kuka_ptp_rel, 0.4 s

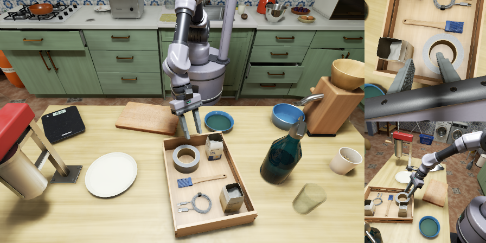R joints -14 36 100 -132 -35 -66, 556 215 143, 24 39 -89, 85 -53 0, 44. Torso joints 157. Camera 1047 408 718, -64 -31 -70, -44 90 0

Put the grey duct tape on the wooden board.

PTP_REL {A1 -1.27, A2 8.61, A3 -2.03, A4 6.75, A5 6.28, A6 -10.07}
